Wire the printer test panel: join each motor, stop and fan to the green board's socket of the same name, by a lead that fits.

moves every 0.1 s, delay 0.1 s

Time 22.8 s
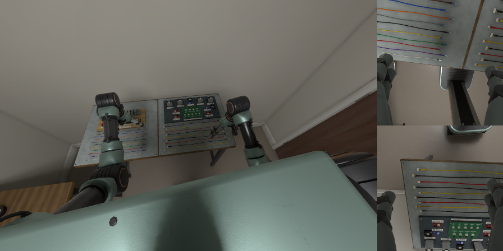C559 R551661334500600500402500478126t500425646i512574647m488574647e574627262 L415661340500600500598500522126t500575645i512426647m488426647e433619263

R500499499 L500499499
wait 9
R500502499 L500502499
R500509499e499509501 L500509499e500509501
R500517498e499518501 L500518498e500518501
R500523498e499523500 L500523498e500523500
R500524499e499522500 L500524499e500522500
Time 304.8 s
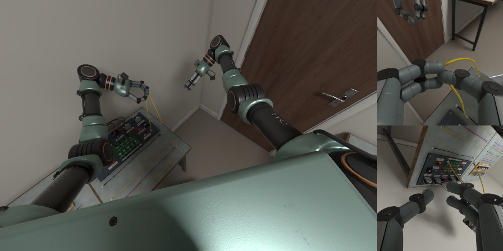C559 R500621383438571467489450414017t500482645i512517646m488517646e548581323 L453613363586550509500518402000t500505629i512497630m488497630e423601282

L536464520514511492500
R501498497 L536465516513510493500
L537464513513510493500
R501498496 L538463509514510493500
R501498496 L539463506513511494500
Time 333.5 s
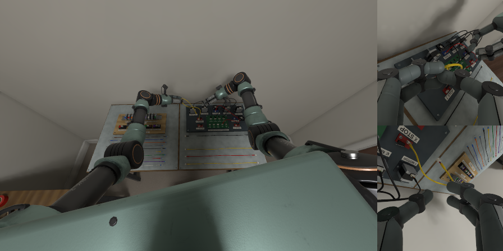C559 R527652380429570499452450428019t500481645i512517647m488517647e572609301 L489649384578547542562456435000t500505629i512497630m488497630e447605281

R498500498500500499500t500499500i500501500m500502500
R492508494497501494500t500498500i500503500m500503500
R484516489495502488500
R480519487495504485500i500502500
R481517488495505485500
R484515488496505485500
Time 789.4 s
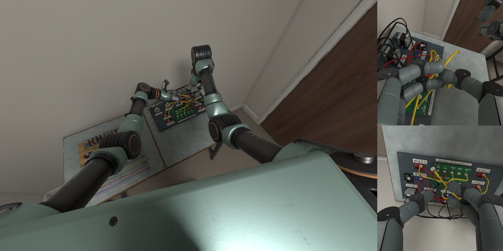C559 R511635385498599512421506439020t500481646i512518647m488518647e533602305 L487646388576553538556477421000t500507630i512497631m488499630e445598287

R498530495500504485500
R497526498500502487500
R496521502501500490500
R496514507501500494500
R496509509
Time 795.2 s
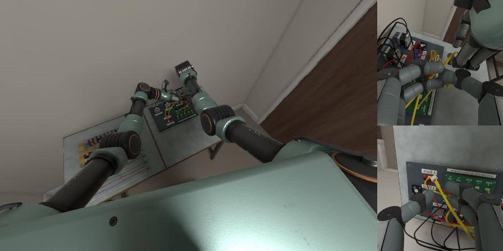C559 R509653389524597511422525443015t500483646i512516647m488515647e526593309 L487646388576553538556477421000t500507630i512497631m488499630e446598287

hold
hold
R500500500
R499502500t500505500i500495500m500495500
hold
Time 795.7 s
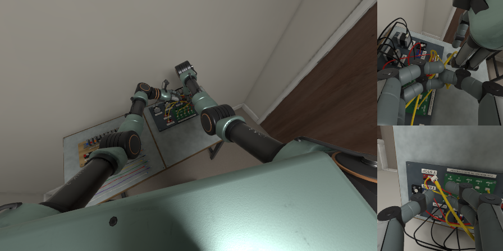C559 R509654390524597511422525443015t500483646i512515647m488515647e526593309 L487646388576553538556477421000t500507630i512497631m488499630e446598287

Rt500505500i500494500m500495500
Rt500505500i500494500m500494500
Rt500505500i500494500m500494500
Rt500505500i500494500m500494500
Rt500505500i500494500m500494500
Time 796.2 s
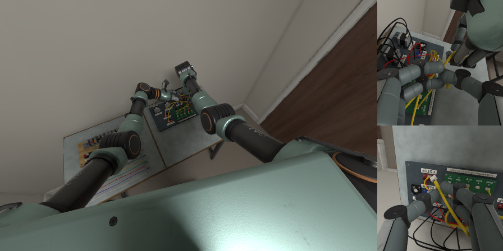C559 R508654390524597511422525443000t500491646i512507647m488507647e526592310 L487646388576553538556477421000t500507630i512497631m488499630e446598287

Rt500506500i500493500m500494500
Rt500506500i500494499
Rt500505498i500494498m500497499
Rt500509496i500490496m500493497
Rt500510496
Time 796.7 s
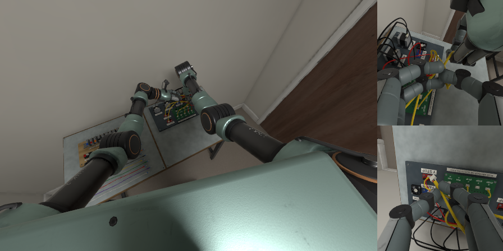C559 R508654390524597511422525443000t500493647i512505649m488503648e526592310 L487646388576553538556477421000t500507630i512497631m488499630e446598287

hold
Rt500509496
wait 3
Lt500486489i500512492m500509494
Lt500487490i500511493m500508494
Lt500488491i500511494m500507495
Li500510494m500506495
Lt500495495i500503497m500500498
Lt500507498i500490499m500488500
Lt500516501i500482500m500479501
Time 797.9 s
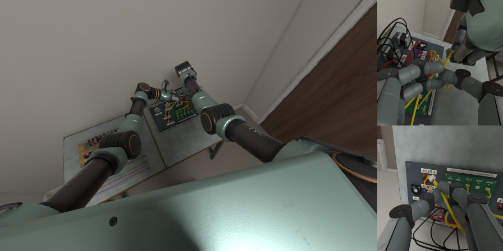C559 R508654390524597511422525443000t500494647i512504649m488502647e526592310 L487646388576553538556477421000t500506630i512496630m488499629e446598287

Lt500519502i500480501m500478502
Lt500515502i500486501m500484501
Lt500506500i500494500m500493500
Lt500501499m500498500
Lt500499499m500501500
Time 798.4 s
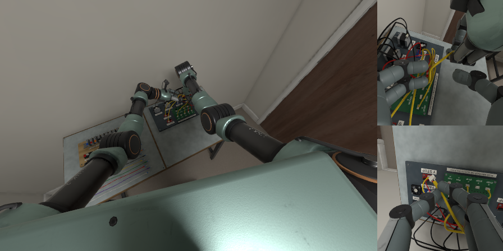C559 R508654390524597511422525443000t500494647i512504649m488502647e526592310 L487646388576553538556477421030t500524630i512477631m488477631e446598287

Lm500501500
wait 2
L500498497
L499498497
L498497496
L494494495
L490492493
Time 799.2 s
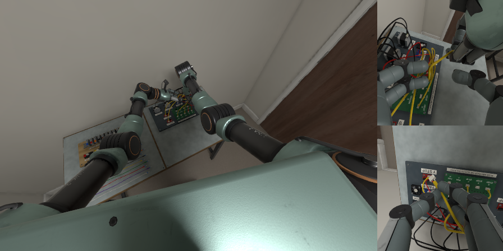C559 R508654390524597511422525443000t500494647i512504649m488502647e526592310 L487646387576553538556477421029t500524629i512477630m488477630e445599286

L485488491
L482486488
L480484487
L481485488
L488490492
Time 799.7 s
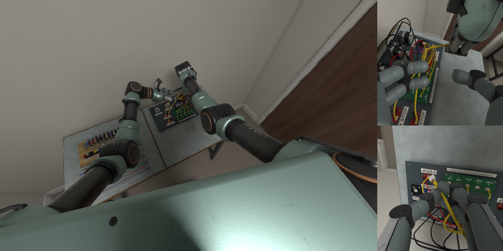C559 R508654390524597511422525443000t500494647i512504649m488502647e526592310 L478640383575553538557477421029t500524629i512477630m488477630e443605281

hold
L501499499
hold
R501499498500501500500 L499498497
R503502495502505505500 L489498487501499502500
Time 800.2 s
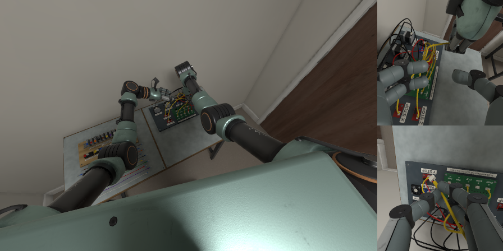C559 R508654390524597511422525443000t500494647i512504649m488502647e526592310 L476638382576553538556477421029t500524629i512477630m488477630e442607280

R506504491504509510500 L479499477502497505500
R509505487505511512500 L475499470503497507500
R510503486505510512500 L476497469503497507500
R510506485505510512500 L478497469502497506500
R511511486506511513500 L480498471501497506500
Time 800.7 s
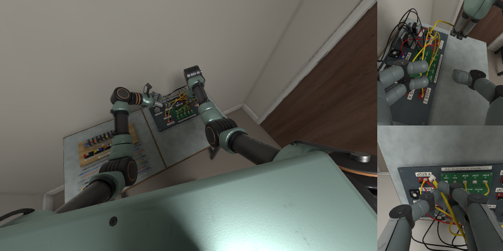C559 R511656386508599515410514458000t500494647i512504649m488502647e531604303 L465638370568559544562486423029t500524629i512477630m488477630e441616269

R510514489507512513500 L483498476501498505500
R509516490507512513500 L485498480501499504500
R508516491506511513500 L487498483501499504500
R507515491506510513500 L490498485501499503500
R507513491506511512500 L491499487501499503500
